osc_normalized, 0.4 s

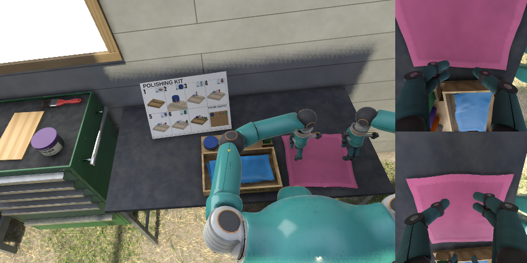R 423 -312 82, -1 0 -100, -100 8 1, 44, tips 0 -31 145, 12 30 147, -12 30 147. L 439 -102 83, -1 0 -100, -100 9 1, 43, tips 0 31 146, 12 -30 146, -12 -30 147. Base. Camera -172 226 1141, 59 8 -81, -3 -99 -12

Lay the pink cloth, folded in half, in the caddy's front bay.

[0.002, -0.039, -0.009, -0.008, 0.001, -0.015, 0.31, 0.000, 0.000, 0.000, 0.000, 0.000, 0.000, 0.000, 0.000, 0.000, 0.008, -0.046, -0.007, 0.005, 0.004, 0.000, 0.31, 0.000, 0.000, 0.000, 0.000, 0.000, 0.000, 0.000, 0.000, 0.000, 0.000, 0.000, 0.000]
